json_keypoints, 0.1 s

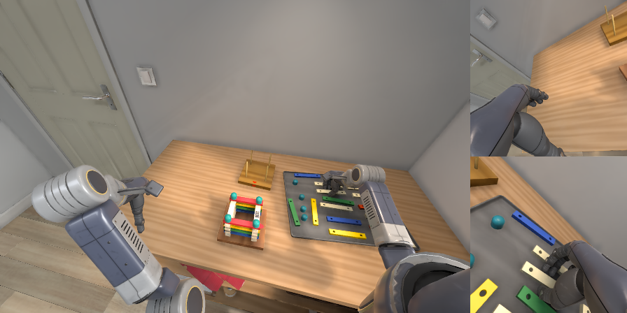R 505 -536 19, 0 0 -100, 95 -33 0, 23, tips 15 28 124, 24 66 125, 6 66 125, -10 40 66, -21 39 60. L 456 143 203, 0 0 -100, -99 12 0, 96, tips 15 12 123, 21 -106 124, 4 -106 125, -13 -107 122, -28 -104 102. Base. Camera 116 -23 626, 75 -19 -64, -24 -97 0
{"right": {"points": [505.5, -535.7, 139.5, 484.6, -528.9, 19.5, 525.6, -543.0, 19.4], "thumb": [15.2, 27.5, 124.5], "index": [23.6, 66.0, 125.2], "middle": [6.0, 65.9, 125.3], "ring": [-9.9, 40.2, 66.1], "little": [-21.4, 39.0, 60.0]}, "left": {"points": [455.7, 142.6, 323.5, 398.1, 149.9, 203.5, 513.2, 136.1, 203.4], "thumb": [15.1, 12.0, 123.1], "index": [21.1, -105.7, 124.2], "middle": [4.0, -106.2, 125.3], "ring": [-12.5, -106.9, 121.5], "little": [-28.1, -104.4, 102.2]}, "base": [0.0, 0.0, 0.000]}

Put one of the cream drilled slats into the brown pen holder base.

{"right": {"points": [505.8, -535.4, 136.4, 484.7, -528.5, 16.5, 525.7, -542.6, 16.3], "thumb": [15.2, 27.6, 124.5], "index": [23.8, 66.4, 124.8], "middle": [6.0, 66.3, 125.5], "ring": [-10.7, 40.2, 66.1], "little": [-21.3, 39.0, 60.4]}, "left": {"points": [455.8, 142.5, 323.4, 398.2, 149.8, 203.5, 513.4, 136.0, 203.4]}, "base": [-0.1, -0.2, 0.000]}
